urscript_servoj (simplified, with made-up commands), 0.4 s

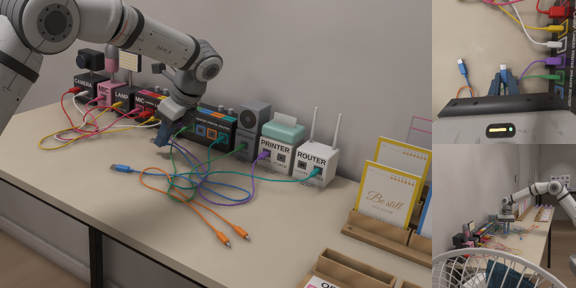R joints 28 31 83 24 75 -115, 601 -191 46, 8 40 -91, 98 -19 0, 14. Torso joints 271. Camera -368 -555 508, 89 21 -41, 27 -96 8
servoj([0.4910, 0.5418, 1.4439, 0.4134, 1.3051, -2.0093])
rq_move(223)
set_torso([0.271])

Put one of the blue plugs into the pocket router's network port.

servoj([0.5020, 0.5241, 1.4212, 0.4131, 1.3364, -1.9754])
rq_move(255)
